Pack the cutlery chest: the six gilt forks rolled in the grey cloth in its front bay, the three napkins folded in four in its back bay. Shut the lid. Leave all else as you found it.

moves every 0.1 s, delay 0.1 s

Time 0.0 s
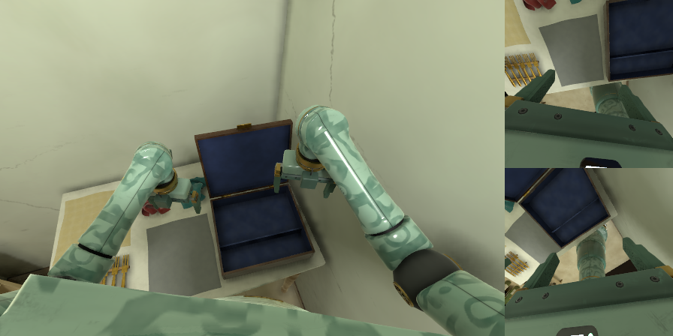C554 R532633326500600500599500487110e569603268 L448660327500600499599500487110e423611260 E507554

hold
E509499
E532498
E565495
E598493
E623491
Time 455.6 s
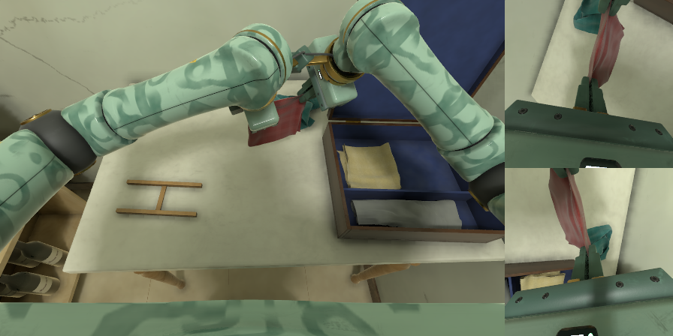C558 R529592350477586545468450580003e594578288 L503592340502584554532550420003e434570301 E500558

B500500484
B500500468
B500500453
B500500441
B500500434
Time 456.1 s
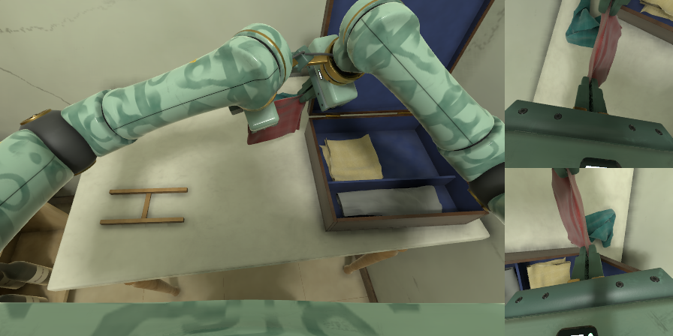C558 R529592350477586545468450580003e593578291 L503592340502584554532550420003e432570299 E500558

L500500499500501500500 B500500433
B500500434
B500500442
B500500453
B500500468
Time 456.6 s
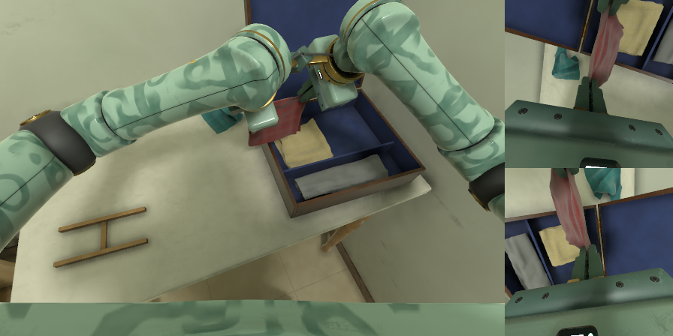C558 R529592350477586545468450580003e593578290 L503593340503584554532550420003e432570299 E500558

L499499500 B500500485
hold
hold
hold
hold
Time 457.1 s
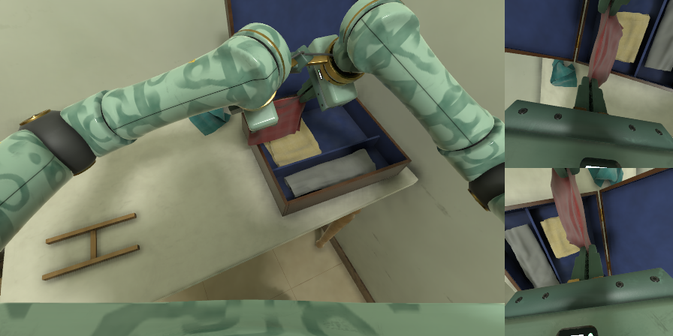C558 R529592350477586545468450580003e594578288 L503592340503584554532550420003e434570301 E500558

hold
hold
hold
hold
hold
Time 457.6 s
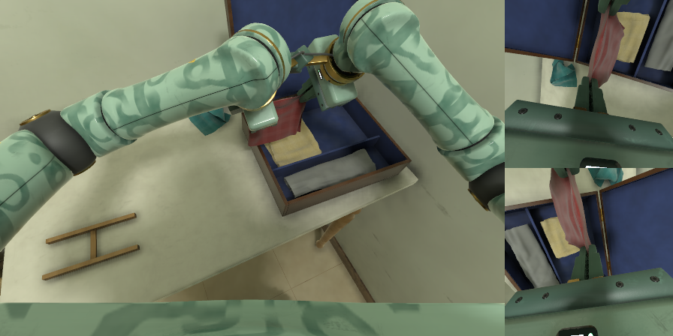C558 R529592350477586545468450580003e594578288 L503592340503584554532550420003e434570301 E500558

R508500512 L508499512
R516500524 L516500525
R520501528500501500500 L519500529500501500500
R518501526 L517500527
R514500523 L514500524
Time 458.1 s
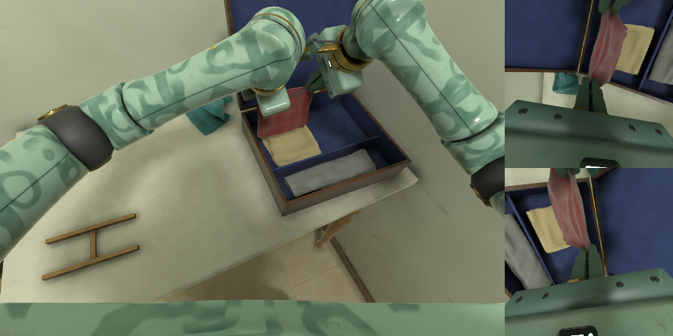C558 R535592360477587544469450581003e594576289 L509593350503585553531550419003e440568301 E500558

R511500521 L511500521501501500500
R508501518 L508500519
R504502516501501500500 L504502516
R501504513 L501504514
R499507511 L499506511
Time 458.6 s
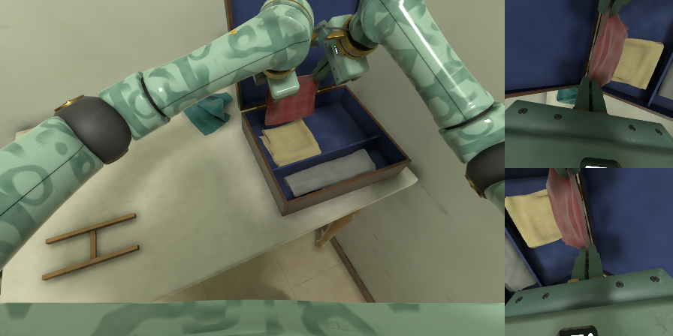C558 R540593370477586545469450581003e592574292 L514594360503585553531550419003e447565303 E500558

R499510509 L499510509
R498513508 L499514509
R498515508 L498515509
R497516509 L497515509
R496516509 L496516509
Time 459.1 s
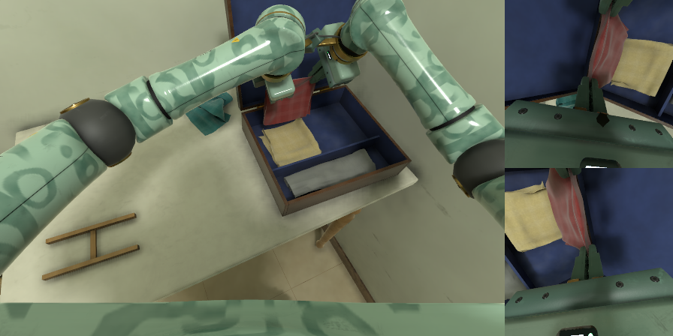C558 R539600376478586545469450581003e589576292 L513601366503584554531550419003e449566302 E500558

R496516509 L496516509
R496516510 L495516510
R496516510 L495515510
R497510506 L497510507
L499503502
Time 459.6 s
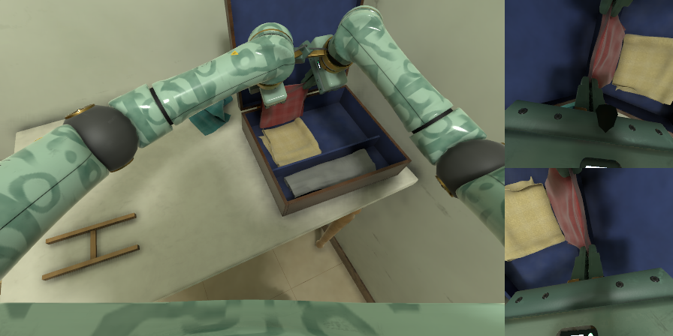C558 R537609381477586545469450581003e583577294 L511610371503584553531550419003e449568301 E500558

hold
hold
R500499500
hold
hold
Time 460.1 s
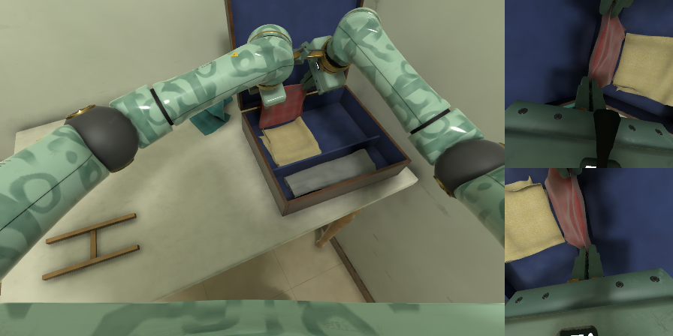C558 R537609381478586545469449581003e583577294 L511610372503584554531550419003e449568301 E500558

hold
hold
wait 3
R502504495 L502504495
R504508490 L504508490
R505507487 L505507487
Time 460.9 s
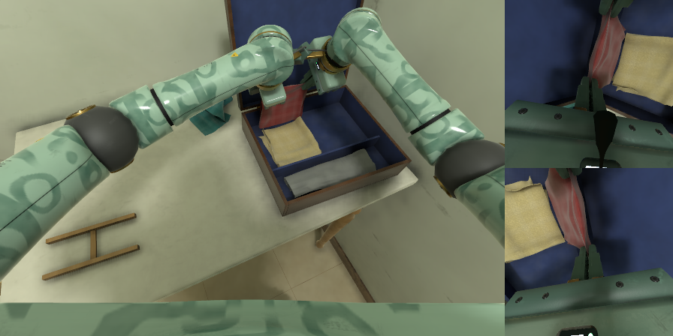C558 R537610381478586546469449581003e583578293 L511611371503584554531550419003e449569301 E500558

R505504487 L505504487
R505503486 L505503486
R505503485 L506504484
R507504483 L506504483
R507505483e511510486 L507505483501501500500
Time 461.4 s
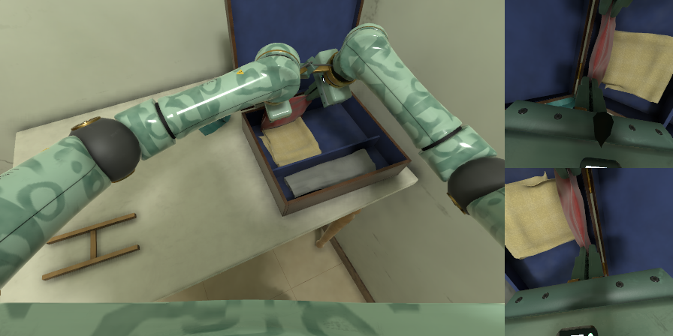C558 R540613373478586546469449581003e589582288 L514614364503584554531550419003e449573299 E500558

R507507483501500501500 L507506483
R506507483 L506507483501500500500
R506507485501500500500 L506508484501500501500
R505508487501500500500 L505508487502500501500
R504508488501500501500 L505508489
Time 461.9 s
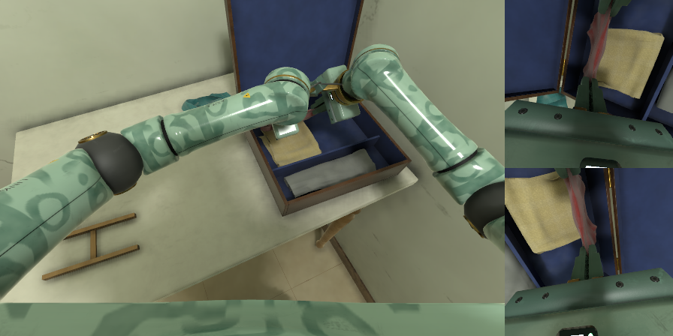C558 R543616365477585547470448580003e596586280 L517617355503583555530552420003e449577297 E500558

R504508489501500501500 L504508489501500501500
R504508490502500501500 L504508489502500501500
R504509490 L504509490
R504510489501500500500 L504510490501500500500
R504511490 L504511490
